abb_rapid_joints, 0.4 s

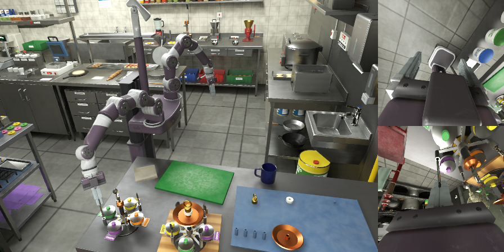R joints 100 51 18 52 28 47 -70, 26 -789 193, 28 -33 -90, 74 67 -1, 5. L joints 46 -1 36 107 20 36 -42, 317 386 234, 19 -10 -98, 32 -93 16, 94. Torso joints 823. Base. Camera 664 -1504 1041, -24 83 -50, 97 25 -5
T_ROB_R: MoveAbsJ [100.5,51.0,17.5,51.7,27.8,46.7,-69.7], vmax, fine, tool0;
T_ROB_R: g_MoveTo 4.7;
T_ROB_L: MoveAbsJ [45.8,-0.7,35.6,107.5,20.4,36.3,-42.4], vmax, fine, tool0;
T_ROB_L: g_MoveTo 94.0;
Set_torso [822.7];
Set_base [0.0,0.0,0.0];

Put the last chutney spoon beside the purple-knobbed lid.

T_ROB_R: MoveAbsJ [100.4,51.6,18.2,51.8,28.4,45.3,-70.5], vmax, fine, tool0;
T_ROB_R: g_MoveTo 0.0;
T_ROB_L: MoveAbsJ [45.8,-0.7,35.6,107.5,20.5,36.2,-42.4], vmax, fine, tool0;
Set_base [0.0,-0.1,0.0];
